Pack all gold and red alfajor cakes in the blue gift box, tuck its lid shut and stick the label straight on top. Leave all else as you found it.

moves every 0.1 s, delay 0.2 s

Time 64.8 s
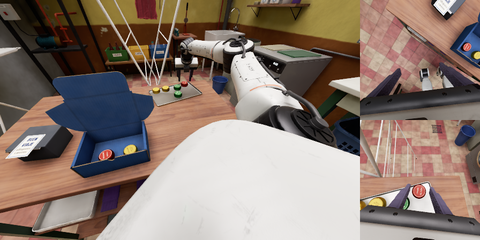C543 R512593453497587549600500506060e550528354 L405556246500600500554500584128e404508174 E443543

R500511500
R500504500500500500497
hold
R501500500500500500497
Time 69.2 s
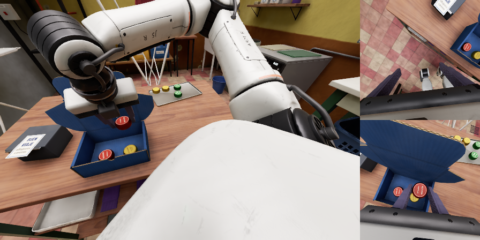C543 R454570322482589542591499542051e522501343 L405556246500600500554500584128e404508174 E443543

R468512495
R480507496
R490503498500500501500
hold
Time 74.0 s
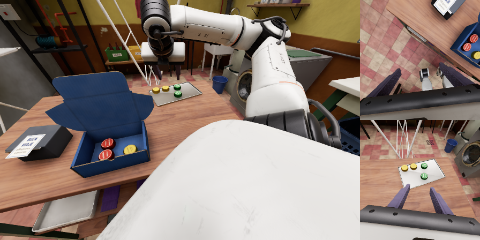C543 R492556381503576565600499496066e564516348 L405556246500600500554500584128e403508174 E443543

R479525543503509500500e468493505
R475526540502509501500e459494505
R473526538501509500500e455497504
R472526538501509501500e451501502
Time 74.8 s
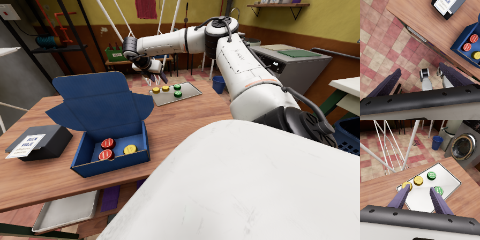C543 R474577417523574564595499468066e533516351 L405556246500600500554500584128e404508174 E443543

R482516522502504501500
R489510514502502500500
R494505507501501500500
hold
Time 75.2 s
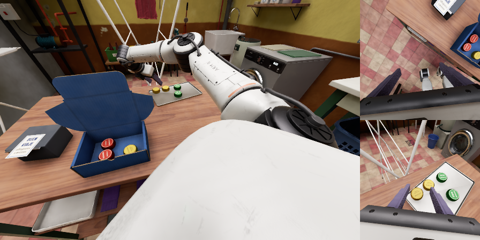C543 R466585428528573562591500459066e512524348 L405555246500600500554500584128e404508174 E443543

hold
R499500500
R500501500500500500497
R501507500500500500496
R502513501
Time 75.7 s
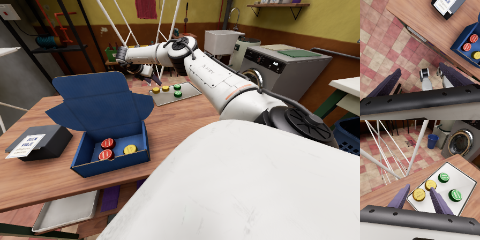C543 R465586429529573562591500458066e508526347 L405555246500600500554500584128e404508174 E443543

R502518501
R502520501500500500497
R501518500
R501514500500500500497
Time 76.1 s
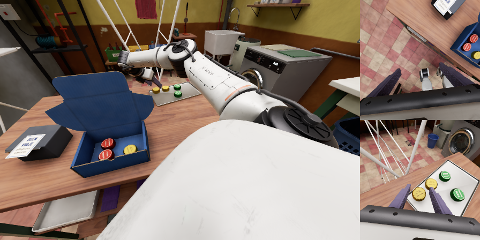C543 R465591429529573562591500458062e508528347 L405555246500600500554500584128e404508174 E443543

R500508500
R500503500500500500497
hold
R500500500500500500497
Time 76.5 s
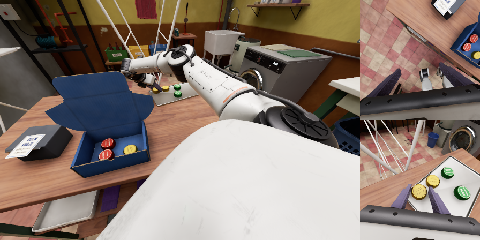C543 R466597429529573562591500458056e508531347 L405555246500600500554500584128e404508174 E443543

hold
hold
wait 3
R500493500
R500485499
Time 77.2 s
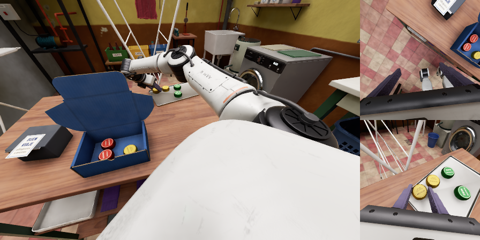C543 R466597429529573562591500458050e507531347 L405555246500600500554500584128e404508174 E443543

R501473495500499501500
R504463489499498501500
R508458480499496500500
R510458471499495500500
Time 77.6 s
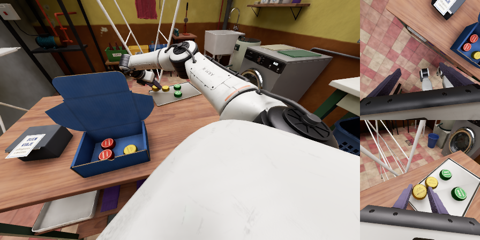C543 R466591428528573562591500459050e510527348 L405556246500600500554500584128e404508174 E443543

R512459467499495501500
R513459467499495501500
R513460467499495500500
R513460465499494500500
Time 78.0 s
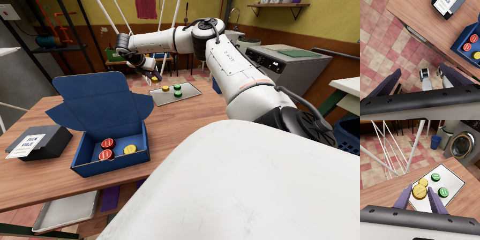C543 R470572417522574563594501466050e526515350 L405556246500600500554500584128e404508174 E443543

R513462463499494500500e526484496
R513464461499495499500
R511471457500495499500
R510478453501495499500
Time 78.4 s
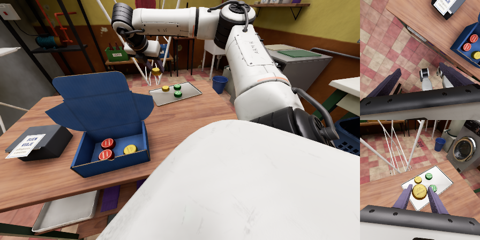C543 R476554401515575565597502475050e540508349 L405556246500600500554500584128e404508174 E443543

R510485449502495498500
R509491447502495497500e505485492
R508496446503495497500e501480489
R508497446503496497500e497476487
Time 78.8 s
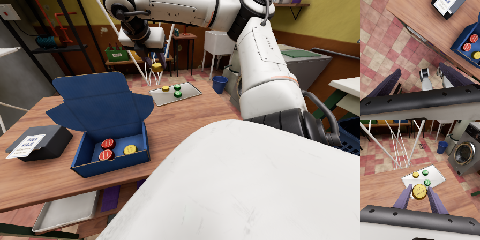C543 R481544381510573568599502484050e547505347 L405556246500600500554500584128e403509174 E443543

R508498446502496497500e493472484
R508498446502495497500e489473484
R506499445503495498500e485470479
R502502446502495498500e480466472
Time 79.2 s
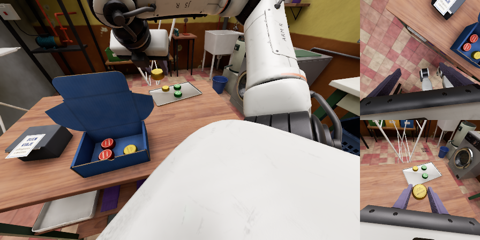C543 R484542357507568573600499491050e547494342 L405555246500600500554500584128e404508174 E443543

R492513451501495498500e470472474
R481524459499495499500e459483479
R470534473496495500500e456496488
R463539485495495501500
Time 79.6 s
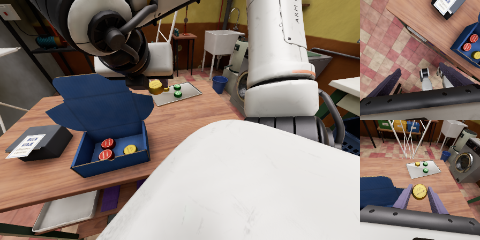C543 R485543334502564576600497500050e537481331 L405556247500600500554500584128e403508174 E443543

R460542493494495501500
R459542495494495501500
R461539496495496502500
R466534496495496502500
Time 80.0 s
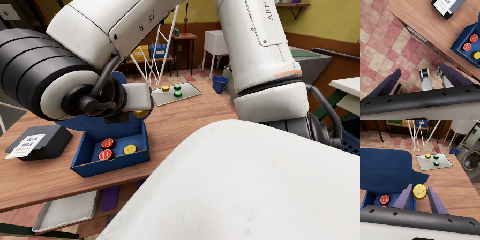C543 R470559326496568573600497508050e519482328 L405555246500600500554500584128e404508174 E443543

R475525497
R484516498498498501500
R492508499
hold
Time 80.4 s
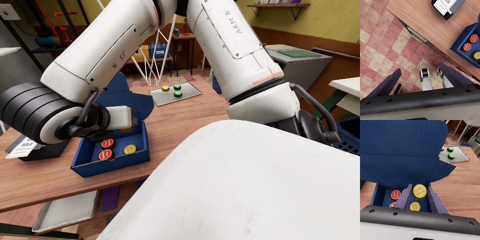C543 R456573325492572569599499512050e506490328 L405556246500600500554500584128e404508174 E443543

hold
R499505501
R499511502
R498520505
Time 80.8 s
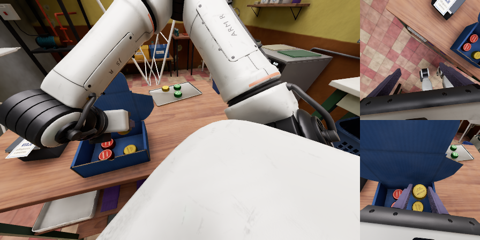C543 R454575325491573568599500513050e505491329 L405556246500600500554500584128e404508174 E443543

R498528507
R498530507
R498529505
R499524502
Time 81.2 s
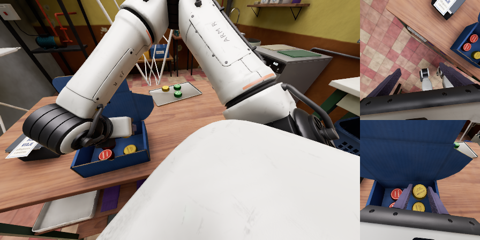C543 R453584327491573568599500513050e502496330 L405556246500600500554500584128e404508174 E443543

R500519500
R500513500
R500509500500500500515
R500505500
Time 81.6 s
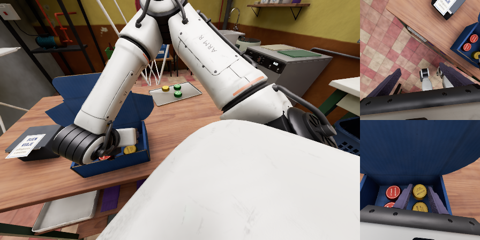C543 R453595328491573568599500513050e497502331 L405556246500600500554500584128e404508174 E443543

hold
hold
hold
hold
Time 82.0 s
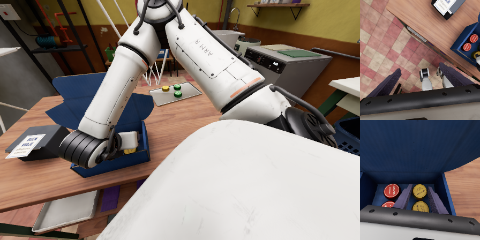C543 R453598328491573568599500513050e496503331 L405556246500600500554500584128e404508174 E443543

hold
hold
R500493500
R500485500
R501474497
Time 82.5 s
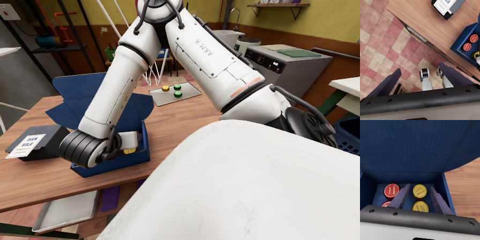C543 R453597328491573568599500513065e496503331 L405556246500600500554500584128e404508174 E443543

R502464495
R507456495499500500500
R514453497499499500500
R523454504499499500500
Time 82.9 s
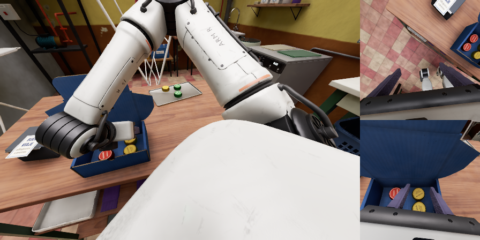C543 R454584327490573567599500514065e501497331 L405556246500600500554500584128e404508174 E443543

R529457510499499500500
R533460513498499500500e556490512
R535461515498499500500e560496511
R535463517498498499500
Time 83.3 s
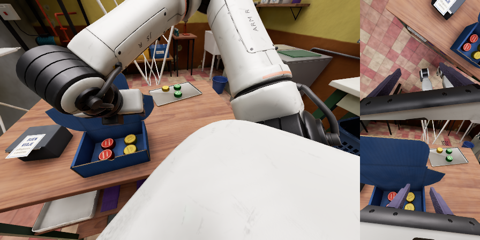C543 R465564329489575565599501516065e519489334 L405556246500600500554500584128e404508174 E443543

R532465522497498499500
R523473533495496498500
R513483543493493497500
R501496549492492497500
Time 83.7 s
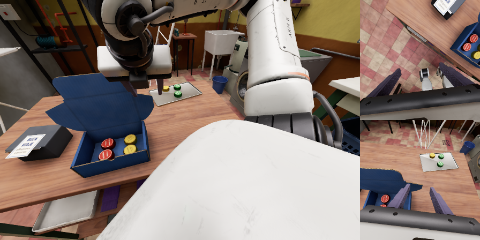C543 R479547338486578561598502520065e547492340 L405556247500600500554500584128e403508174 E443543

R493507551493493497500e516526509
R492515552495494497500e510520506
R494520551496495498500
R497523550
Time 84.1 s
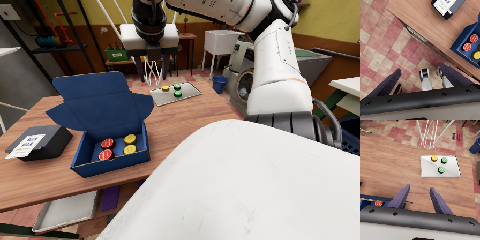C543 R479547359483586549595501531065e560506346 L405556246500600500554500584128e404508174 E443543

R500526550499499499500
R500527550
R500528549500500500500
R501528549500500500500
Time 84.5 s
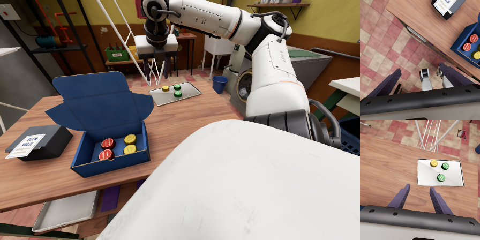C543 R479557382483588544594501535065e563515348 L405555246500600500554500584128e404508174 E443543

R501527549
R501527549500500499500
R500528548
R500528548500500500500
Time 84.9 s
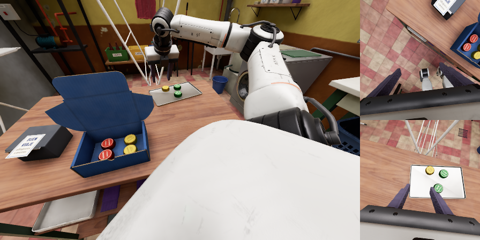C543 R479569403483589542594501535065e562519350 L405555246500600500554500584128e404508174 E443543

R500527548500499500500
R500525546
R500523540501500500500
R499516529
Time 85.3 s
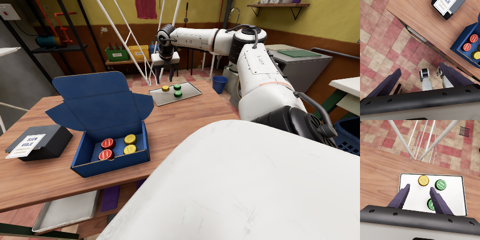C543 R480581424484590540593501536065e553521352 L405555246500600500554500584128e404508174 E443543

R498510518501500500500
R498505508
hold
R499500500500500500500
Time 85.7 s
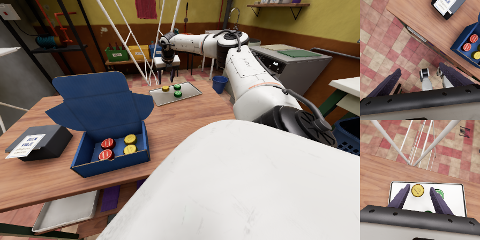C543 R480588435484590540593500536065e543523354 L405555246500600500554500584128e404508174 E443543

hold
hold
R498507500500500500497
R497514499
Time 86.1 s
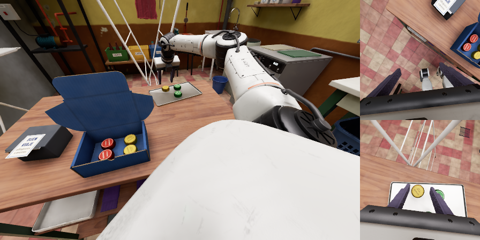C543 R480588435484590540593501536065e543524354 L405555246500600500554500584128e404508174 E443543

R497519499
R498519499
R499517499500500500497
R500514499
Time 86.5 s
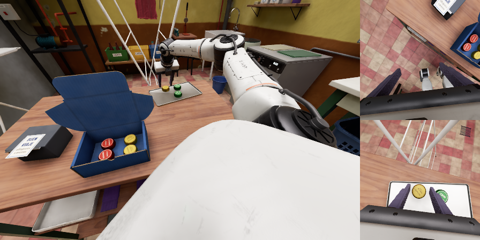C543 R479594435484590540593500536062e542525354 L405555246500600500554500584128e404508174 E443543

R501508500500500500497
R500502500
R500500500500500500497
hold
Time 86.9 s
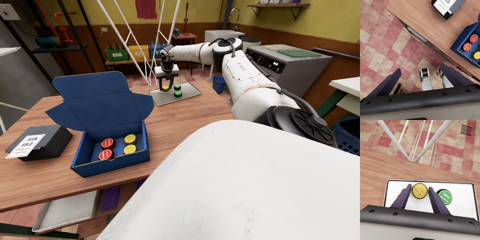C543 R479599435484590541593500536056e541527354 L405555246500600500554500584128e404508174 E443543

R500500500500500500497
hold
hold
hold
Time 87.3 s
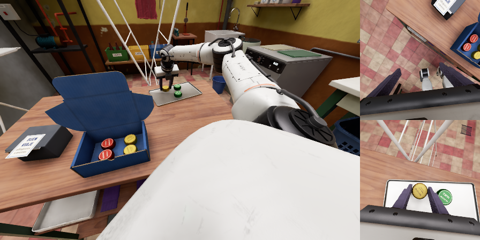C543 R479599435484590541593500536051e541527354 L405555246500600500554500584128e404508174 E443543

hold
R500493500
R500485499
R500474493
R501467484
R501466471
